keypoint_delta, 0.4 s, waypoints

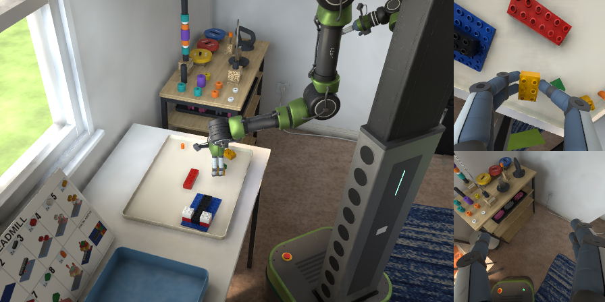R 552 805 1820, -33 69 65, 89 0 45, 126, tips 0 -75 146, 12 74 147, -12 74 147. L -1 1105 1249, 0 100 -3, -14 3 99, 25, tips 0 21 144, 12 -21 146, -12 -22 146. Base. Camera 1166, 2 63 78, 100 -4 0

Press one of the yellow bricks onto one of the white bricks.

R500500500 L486483408492500481513501520t500476489i500521492m500519493 B500500500
